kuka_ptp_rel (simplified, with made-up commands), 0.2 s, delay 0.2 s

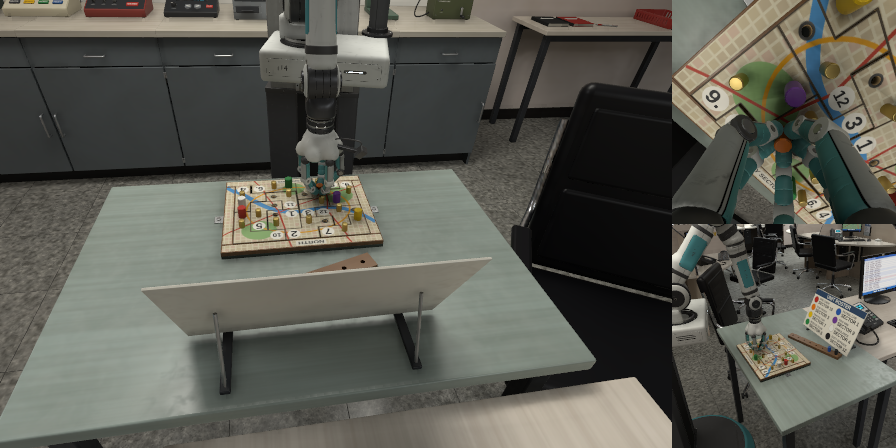R joints -12 29 139 0 12 87, 383 67 41, 0 0 -100, 27 -96 0, 12, tips 0 -15 147, 13 -4 146, 8 10 147, -8 10 147, -14 -5 146. Torso joints 725. Base. Camera 1196 141 568, -79 -3 -62, -7 100 4

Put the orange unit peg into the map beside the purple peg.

PTP_REL {A1 -0.16, A2 -0.15, A3 0.07, A4 -0.01, A5 0.08, A6 0.17}
GRIP(14.4)
SET_thumb({thumb_x 0.0, thumb_y -1.2, thumb_z -0.3})
SET_index({index_x 1.2, index_y -0.4, index_z -0.3})
